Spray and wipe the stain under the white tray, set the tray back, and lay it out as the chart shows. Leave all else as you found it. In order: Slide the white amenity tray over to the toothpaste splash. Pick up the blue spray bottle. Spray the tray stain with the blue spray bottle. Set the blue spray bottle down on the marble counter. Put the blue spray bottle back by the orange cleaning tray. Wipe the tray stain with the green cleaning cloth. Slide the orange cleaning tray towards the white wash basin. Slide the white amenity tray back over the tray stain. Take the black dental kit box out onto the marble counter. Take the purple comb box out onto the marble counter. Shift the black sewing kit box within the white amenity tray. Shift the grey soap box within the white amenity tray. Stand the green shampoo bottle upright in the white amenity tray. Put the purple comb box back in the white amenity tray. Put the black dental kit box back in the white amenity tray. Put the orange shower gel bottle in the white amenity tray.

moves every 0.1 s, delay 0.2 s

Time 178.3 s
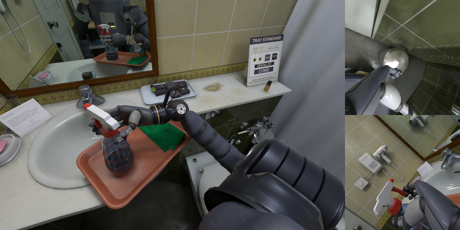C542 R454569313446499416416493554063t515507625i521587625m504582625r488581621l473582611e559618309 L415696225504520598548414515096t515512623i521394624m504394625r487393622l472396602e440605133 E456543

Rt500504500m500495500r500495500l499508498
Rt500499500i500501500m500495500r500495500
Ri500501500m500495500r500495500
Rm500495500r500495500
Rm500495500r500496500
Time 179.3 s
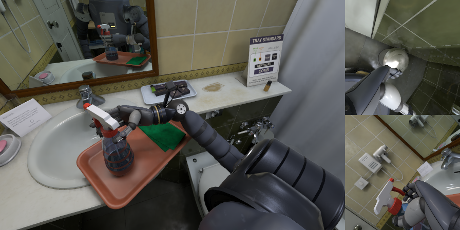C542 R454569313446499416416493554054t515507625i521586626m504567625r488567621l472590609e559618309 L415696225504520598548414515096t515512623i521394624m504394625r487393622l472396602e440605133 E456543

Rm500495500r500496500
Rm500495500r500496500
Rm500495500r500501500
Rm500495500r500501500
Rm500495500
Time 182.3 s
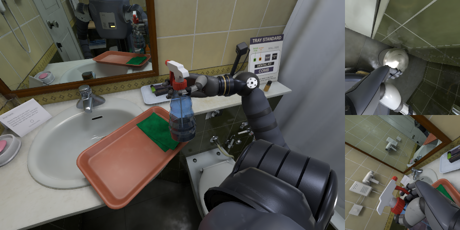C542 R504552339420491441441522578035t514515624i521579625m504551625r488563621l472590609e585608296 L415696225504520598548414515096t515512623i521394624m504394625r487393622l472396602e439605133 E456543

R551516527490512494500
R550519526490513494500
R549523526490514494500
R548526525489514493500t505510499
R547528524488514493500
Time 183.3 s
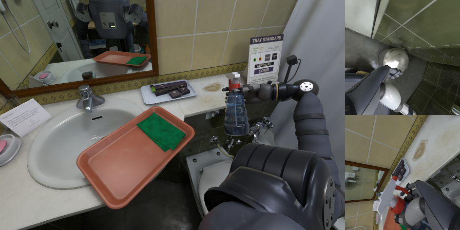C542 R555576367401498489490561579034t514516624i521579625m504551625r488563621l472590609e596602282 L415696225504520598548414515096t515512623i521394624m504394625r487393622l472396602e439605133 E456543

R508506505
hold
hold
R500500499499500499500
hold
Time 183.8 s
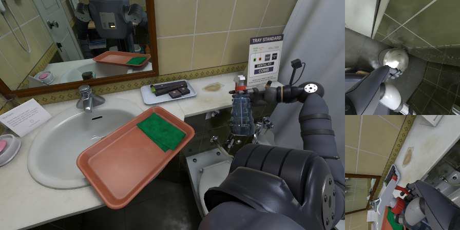C542 R560579370400500496496564577034t514516624i521579625m504551625r488563621l472590609e597601281 L415696225504520598548414515096t515512623i521394624m504394625r487393622l472396602e440605133 E456543

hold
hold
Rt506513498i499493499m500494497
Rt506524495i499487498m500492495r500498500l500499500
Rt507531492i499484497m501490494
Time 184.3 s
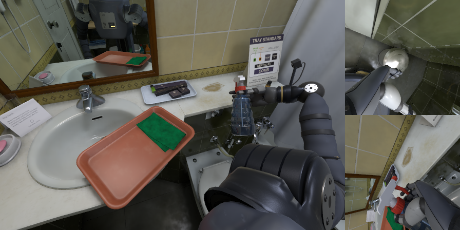C542 R560580369400500496497564577034t515516624i521578625m504551625r488563621l472590609e597601281 L415696225504520598548414515096t515512623i521394624m504394625r487393622l472396602e440605133 E456543

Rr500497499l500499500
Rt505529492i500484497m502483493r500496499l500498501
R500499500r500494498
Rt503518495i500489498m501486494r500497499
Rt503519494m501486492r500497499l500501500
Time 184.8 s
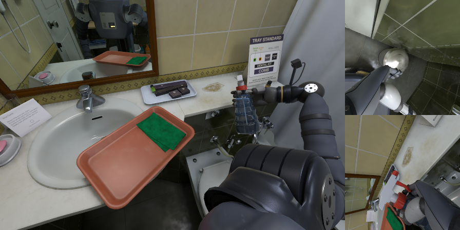C542 R560579369400500496497564576008t517532621i520564622m504546624r488560620l472588610e597601281 L415696225504520598548414515096t515512623i521394624m504394625r487393622l472396602e440605133 E456543

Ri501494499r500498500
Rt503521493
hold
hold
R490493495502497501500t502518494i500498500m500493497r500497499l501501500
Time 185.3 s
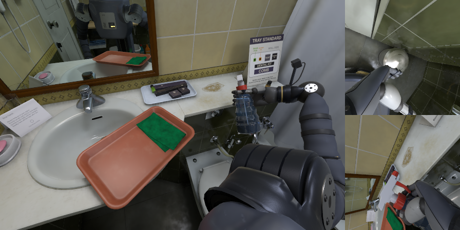C542 R560579369400500496497564576007t517531622i520561622m505545624r488559621l472588610e597601281 L415696225504520598548414515096t515512623i521394624m504394625r487393622l472396602e440605133 E456543

R479486489505493503500t501513497i500501501m500495498r500498499l501502499
R467480483507490504500t501510498i500502501e495505502
R460475479509488505500t502508498i501501501r500501501l499500500e493506504
R456472477510486506500t503507499m502493496l500498501e491507509
R455471476510485507500t503506499m502491495e490507513
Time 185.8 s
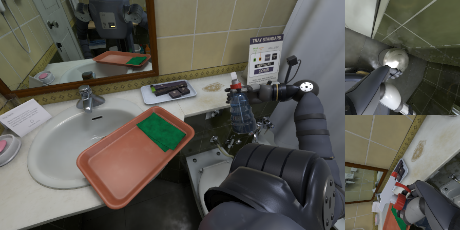C542 R547571362402495482482555582012t514529622i520567624m503546625r488558620l472590609e595603282 L415696225504520598548414515096t515512623i521394624m504394625r487393622l472396602e439605133 E456543

R454472476510485507500t503506499i500498500r500499500l501500500e490507514
R453474476510486506500t503506499m501493496l500502499e490506516
R451478475510487506500i500499500m502496498l500502499e489506517
R450481474510487506500e488505517
R450484473509487506500l500503499e488504518
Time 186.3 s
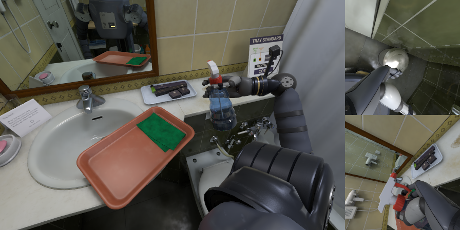C542 R522557348411490455454535582015t515526623i521568624m504544623r488558621l472588610e589607290 L415696225504520598548414515096t515512623i521394624m504394625r487393622l472396602e439605133 E456543

R449488473509488505500e487503519
R448492473509489505500t502507499m500497498e486503519
R447495473508489505500l500502499e486502520
R447499473508489505500e485501522
R447501473508490504500m499497499
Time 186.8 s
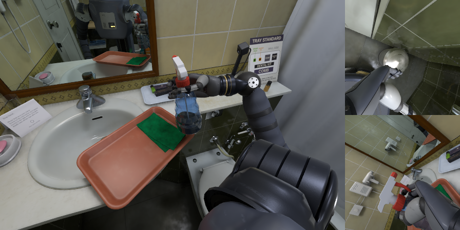C542 R494551333426491434433515573015t516526623i521569625m505544624r488558621l472588609e582609301 L415696225504520598548414515096t515512623i521394624m504394625r487393622l472396602e439605133 E456543

R447502473508491504500
R448503473507491504500
R449506474507492504500
R453509476507493504500
R465515483505495503500
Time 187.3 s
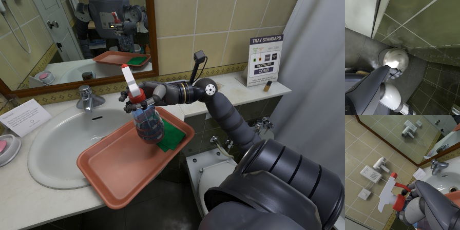C542 R466553318441496420420499560016t515525623i521569625m504544624r488558621l473587610e569609315 L415696225504520598548414515096t515512623i521394624m504394625r487393622l472396602e439605133 E456543

R478520491503497501500
R488522497502499500500
R494523499501499500500
R496522500
R497519500
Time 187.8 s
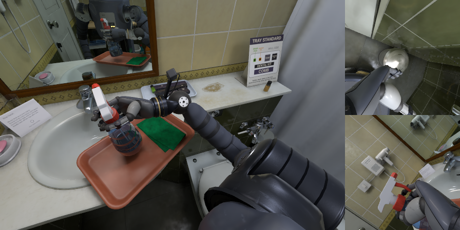C542 R454563313446499416416494554017t515525623i521569625m504544624r488558621l473587610e561614314 L415696225504520598548414515096t515512623i521394624m504394625r487393622l472396602e439605133 E456543

R499512500501501500500
hold
R500502500501500499500
Rt500508499
hold
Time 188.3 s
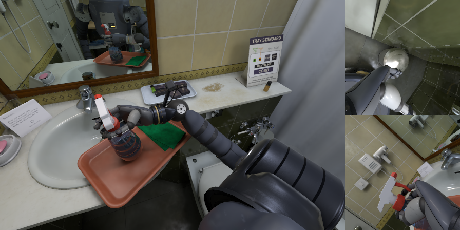C542 R454569313446499416416493554017t516525623i521569625m504544624r488558621l473587610e561616311 L415696225504520598548414515096t515512623i521394624m504394625r487393622l472396602e439605133 E456543

R500500500
hold
hold
hold
Rt500507499m501498499l500503499
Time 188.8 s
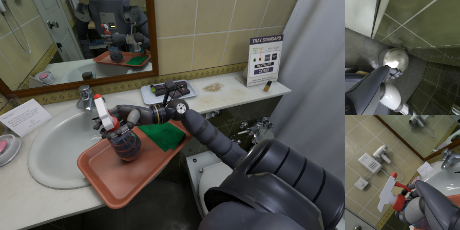C542 R454568313446500416416493554017t516525624i521569625m504544624r488558621l473587610e561616312 L415696225504520598548414515096t515512623i521394624m504394625r487393622l472396602e439605133 E456543

Rt500503500i500499500m500499500l500501500
Rt500499500i500501500m500501500
R500501501500500501500t500498500i500502500m499502500r500502500l500502499
Rt500498500i500503500m500503500r500504500l500503499
Rt500498500i500503500m500504500r500505500l500504499
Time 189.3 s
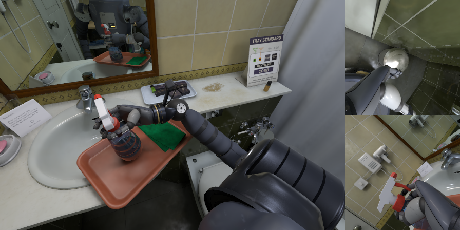C542 R454568313446500416416493554022t516521624i521572625m504545625r488558621l472587610e561616311 L415696225504520598548414515096t515512623i521394624m504394625r487393622l472396602e439605133 E456543

Rt499492500i500510500m499519502r500514501l500510496
Rt499481500i499520500m499530502r500520501l499512495
R500500499t499470498i499531498m500539500r500525501l500510495
Rt500482500i500519500m501527500l500509496
Rt500494500m501518499r500514499
